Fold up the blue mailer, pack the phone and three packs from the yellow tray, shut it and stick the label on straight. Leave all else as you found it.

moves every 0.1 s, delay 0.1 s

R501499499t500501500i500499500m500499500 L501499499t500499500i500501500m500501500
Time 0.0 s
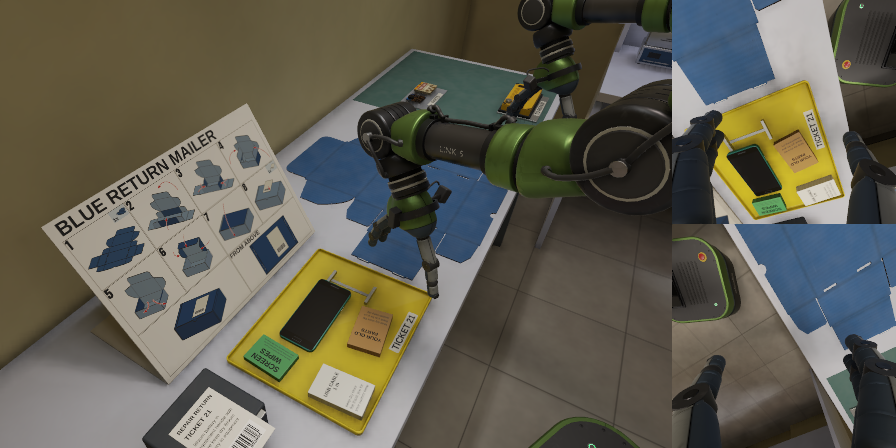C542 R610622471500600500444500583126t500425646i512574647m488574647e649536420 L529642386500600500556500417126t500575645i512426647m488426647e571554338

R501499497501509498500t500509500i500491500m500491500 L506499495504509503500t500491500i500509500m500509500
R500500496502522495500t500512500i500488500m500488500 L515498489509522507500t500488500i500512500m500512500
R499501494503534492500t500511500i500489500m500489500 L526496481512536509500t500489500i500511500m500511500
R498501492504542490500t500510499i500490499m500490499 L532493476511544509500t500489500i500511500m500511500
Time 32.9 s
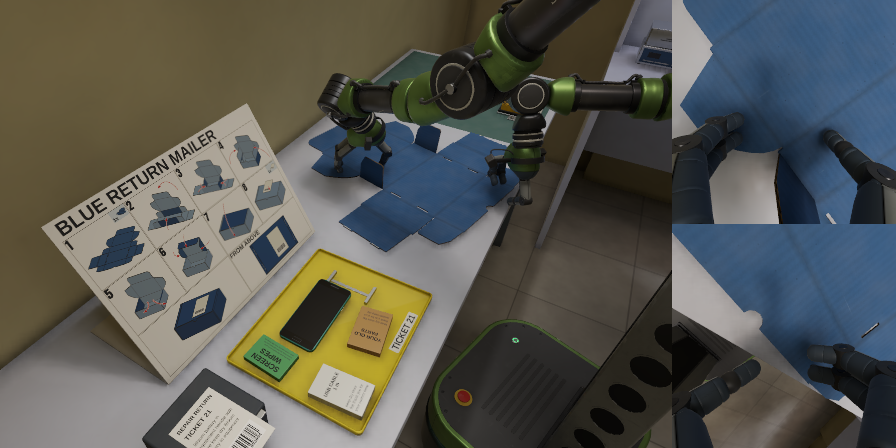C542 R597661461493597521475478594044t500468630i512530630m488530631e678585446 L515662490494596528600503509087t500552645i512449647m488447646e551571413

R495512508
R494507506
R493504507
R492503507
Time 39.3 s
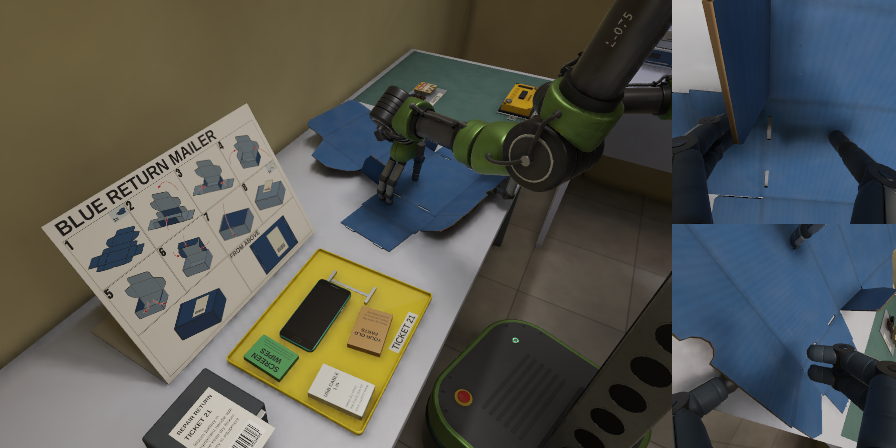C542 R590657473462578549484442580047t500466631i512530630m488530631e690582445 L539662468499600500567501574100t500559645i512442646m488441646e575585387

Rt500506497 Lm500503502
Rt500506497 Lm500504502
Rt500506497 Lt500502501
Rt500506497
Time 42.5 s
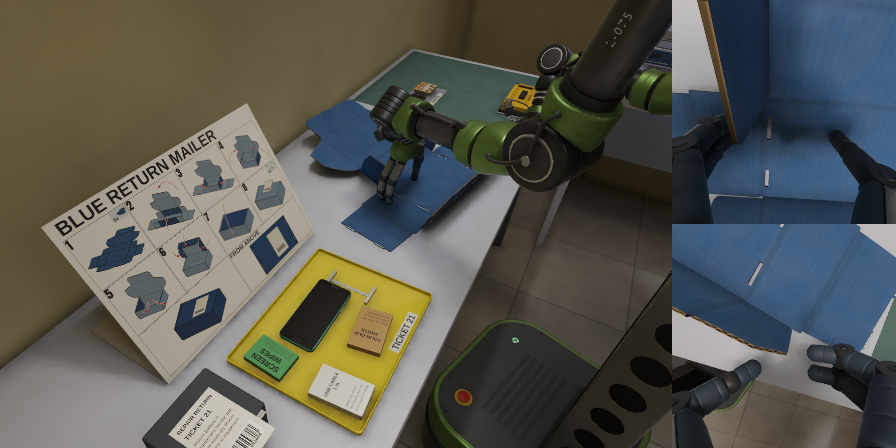C542 R613659497475596510513494599044t500469629i512530630m488530631e671585437 L538662469498600500566501575101t500559645i512441646m488441646e575585387

Lt500497501i500503501
Lt500498501m500503501
R497500502 Li500502501
R487501510500499500500 Lt500499501m500502501
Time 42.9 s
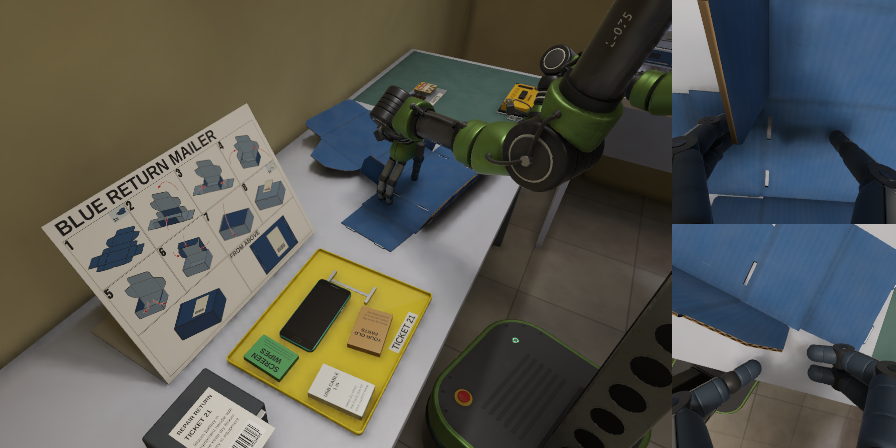C542 R613659497474596509516495599044t500469629i512530630m488530631e671585437 L538662468498600500566501575101t500559645i512441646m488441646e575585387

R476501518500498502500
R468498525498499506500
R464496525495500510500
R461494520492501514500
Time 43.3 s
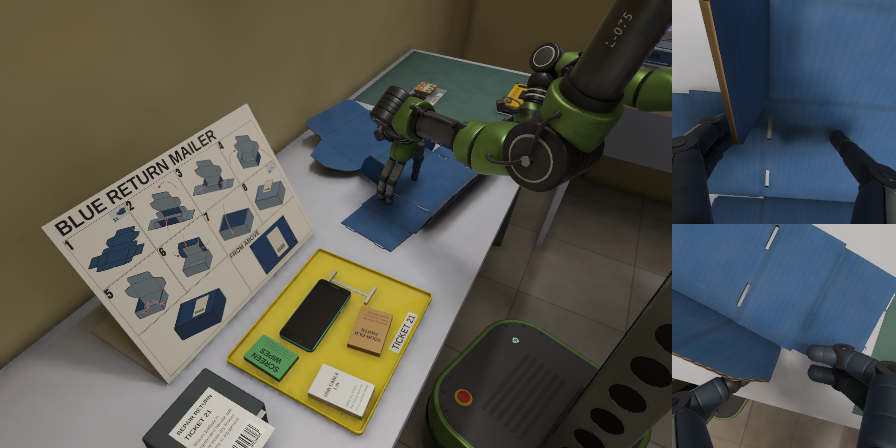C542 R606659503471595508515496599044t500469629i512530630m488530631e668586442 L538662468498600500566501575101t500559645i512442646m488441646e575585387

R459495511490501516500 Li500501500
R459495499491501514500
R461494488493500510500
R470493475496500505500t500499500
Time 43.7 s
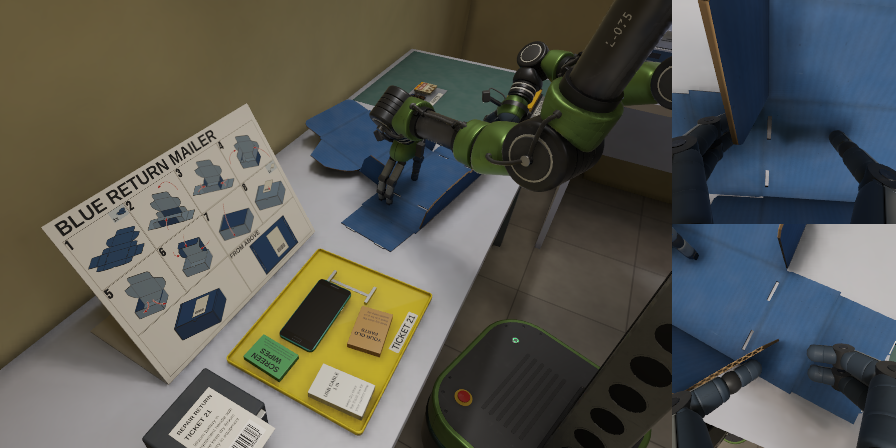C542 R594657505457590499515508598043t500470629i512530630m488530631e663586451 L538662468499600500566501575101t500559645i512441646m488441646e575585387

R479493465499500501500
R490497457502501498500t500498501
R498502455504501497500
R506509456505500496500
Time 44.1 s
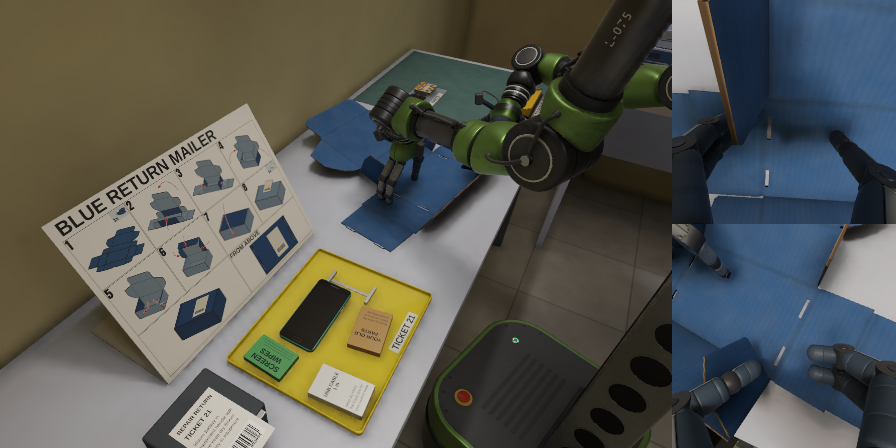C542 R587655495456590498515510598044t500469629i512530630m488530631e665586449 L538662468499600500566501575101t500559645i512441646m488441646e575585387

R509514461505500496500
R508512473
R504506490
R496495515498500502500t500499500
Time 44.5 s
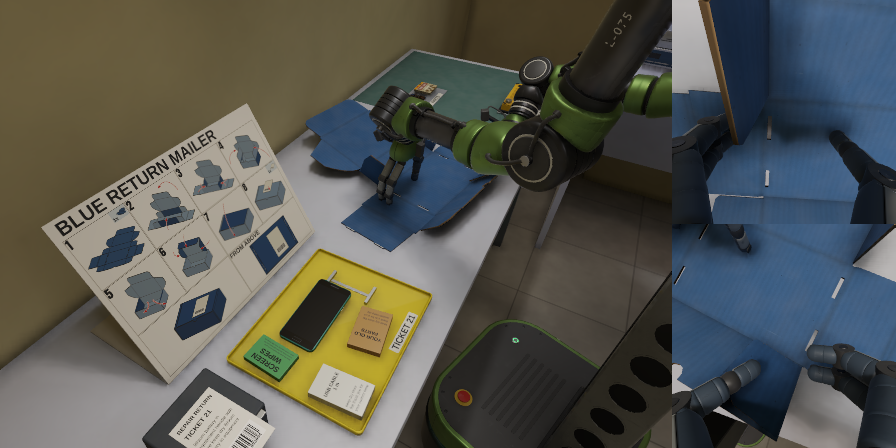C542 R590658484459591503516504599044t500469630i512530630m488530631e673585441 L538662468499600500566501575101t500559645i512442646m488441646e575585387

R491486537495500504500
R494482554494500505500
R503482561495500504500
R516481560t500501500
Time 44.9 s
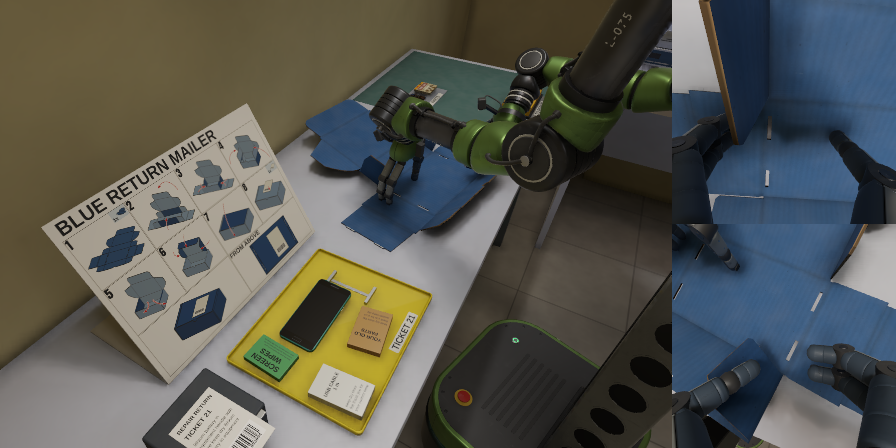C542 R588655494455590499515509598045t500468630i512530630m488530631e668586445 L538662468499600500566501575101t500559645i512442646m488441646e575585387

R527482556499502500500t500505500i500495501m500495500
R532489552499510495500
R532497550498519490500t500505500i500495500m500495500
R527505546490527483500t500503499i500498499m500498499
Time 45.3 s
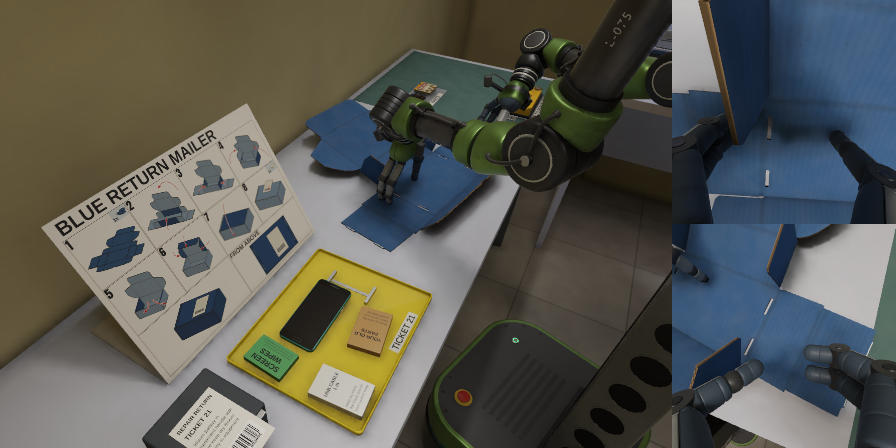C542 R596650512456590499520512597037t500472630i512526631m488527631e662586454 L538662468499600500566501575101t500559645i512442646m488441646e575585387

R522510544482530479500t500508497i500495498m500495498
R520514545477530476500t500503499i500498499m500498499
R519516545477526476500t500505498i500495499m500495499
R514512534484518482500t500497502i500501501m500501501
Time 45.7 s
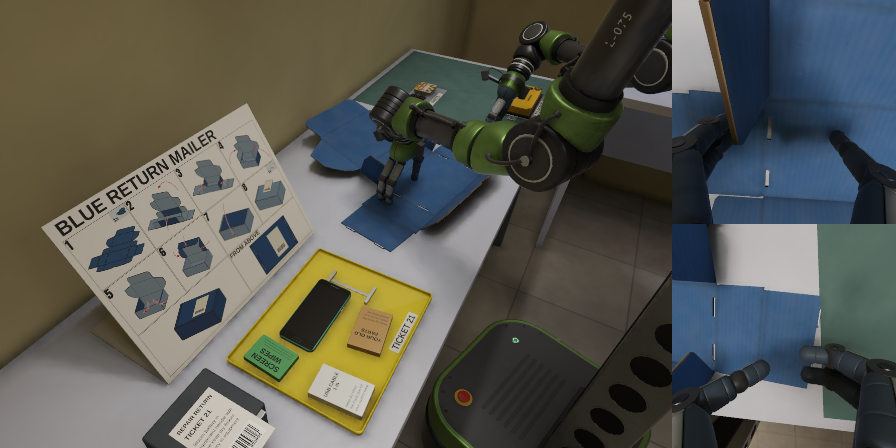C542 R604653526475597493552520583028t500478628i512523630m488523630e658585464 L538662468499600500566501575101t500559645i512442646m488441646e575585387

R508506519
hold
hold
R499500500500500499500
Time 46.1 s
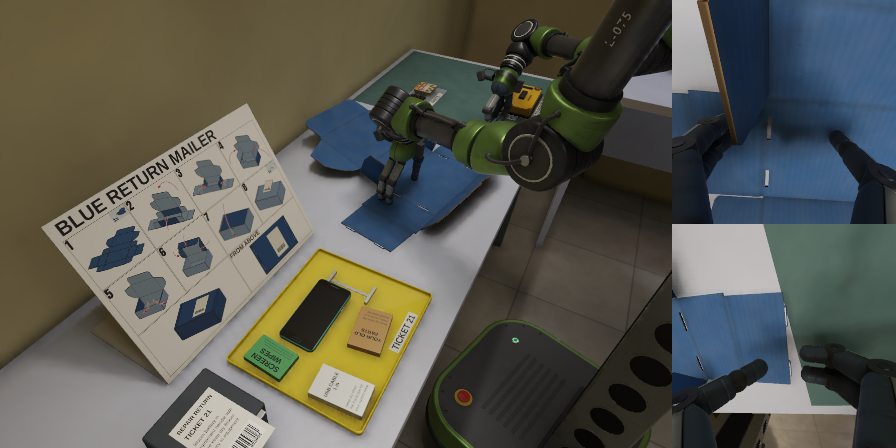C542 R607656533486598484564521574031t500475630i512523630m488524630e654582477 L538662468499600500566501575101t500559645i512441646m488441646e575585387

R499500500
hold
hold
R500500499 L502513496499502500500 B500499501
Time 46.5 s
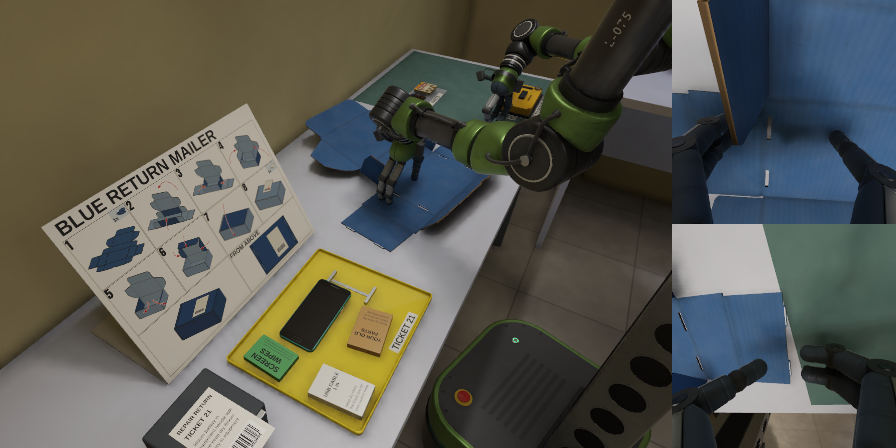C542 R607656533487598484564521574031t500475630i512523630m488524630e654581477 L538662468499600500566501575101t500559645i512441646m488441646e575585387

R502500497500501500500 B501496504
R504500495500502500500 L502513496499503500500 B502493509
R507500493500503500500 L502513496499504500500 B502490513
R508501492500504500500 L503513496499505500500 B503488515
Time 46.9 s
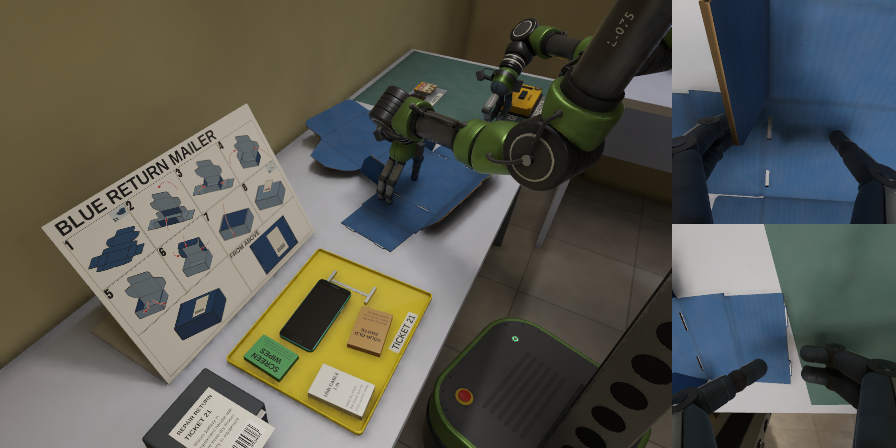C542 R606655533487598484564521574031t500475630i512523630m488524630e654582477 L538662468499600500566501575101t500559645i512442646m488441646e575585388

R510501490500504500500 L503513495499505500500 B504486516
R510500489500504500500 L503513495499505500500 B504486516
R509500490500504500500 L503513496499505500500 B503488515
R508500491500504500500 B502490513
